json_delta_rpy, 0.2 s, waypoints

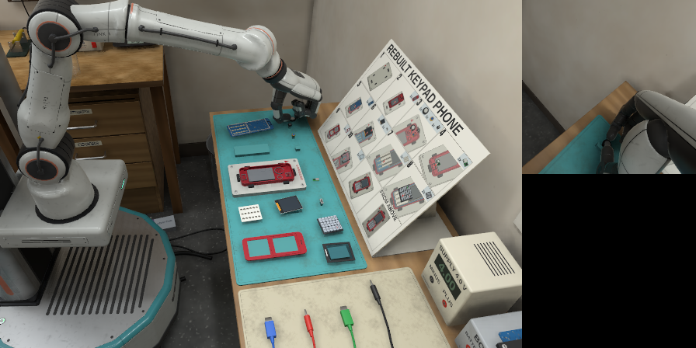R 706 136 -1, 0 0 -100, 93 38 0, 3, tips 24 48 155, 26 82 157, 9 62 100, -14 57 89, -30 56 80. Base. Camera 564 -819 704, 4 72 -69, 100 -4 2

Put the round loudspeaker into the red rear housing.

{"arm": {"position": {"x": -2.7, "y": -11.7, "z": 16.2}, "rotation": {"roll": 0.0, "pitch": 0.0, "yaw": -0.5}, "grip": 0.00, "thumb": {"thumb_x": 0.6, "thumb_y": 2.5, "thumb_z": -0.8}, "index": {"index_x": 0.6, "index_y": -2.4, "index_z": -0.7}, "middle": {"middle_x": -0.1, "middle_y": 0.0, "middle_z": 0.3}, "ring": {"ring_x": -0.2, "ring_y": 0.2, "ring_z": -0.3}, "little": {"little_x": 0.6, "little_y": -0.1, "little_z": 0.0}}}
